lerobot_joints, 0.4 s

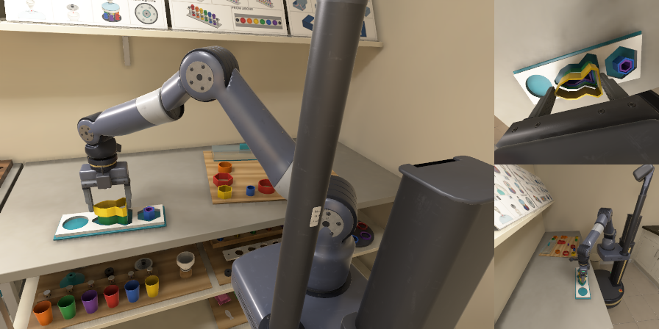R joints -50 53 61 -1 66 55, 429 432 65, 1 -1 -100, -9 -100 1, 84. Torso joints 514. Base. Camera -360 388 558, 82 -37 -44, -38 -92 7
{"j1.pos": -49.6, "j2.pos": 52.9, "j3.pos": 61.1, "j4.pos": -0.6, "j5.pos": 66.1, "j6.pos": 55.2, "grip.pos": 77, "t1.pos": 513.9, "forward.pos": 0.0, "left.pos": 0.0, "turn_left.pos": 0.0}

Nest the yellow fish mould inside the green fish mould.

{"j1.pos": -49.3, "j2.pos": 53.3, "j3.pos": 61.2, "j4.pos": -0.6, "j5.pos": 65.6, "j6.pos": 54.8, "grip.pos": 76, "t1.pos": 513.9, "forward.pos": 0.0, "left.pos": -0.1, "turn_left.pos": 0.0}
